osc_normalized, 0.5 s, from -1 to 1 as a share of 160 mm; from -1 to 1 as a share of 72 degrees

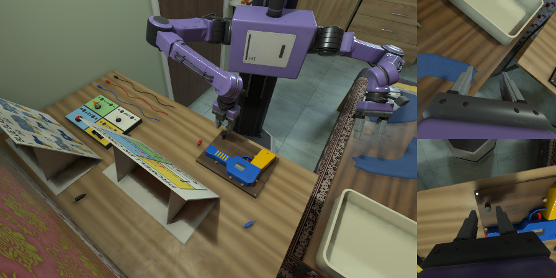R 458 -127 78, 0 0 -100, 39 92 0, 42. L 444 391 134, 60 7 -79, 12 -99 1, 61. Base. Camera 1034 -81 707, -62 -12 -78, -20 98 1

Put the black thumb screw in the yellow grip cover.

[0.004, 0.001, -0.013, 0.000, 0.000, 0.000, 0.11, -0.002, 0.009, 0.005, -0.002, 0.001, 0.004, -0.30, 0.000, 0.000, 0.000]
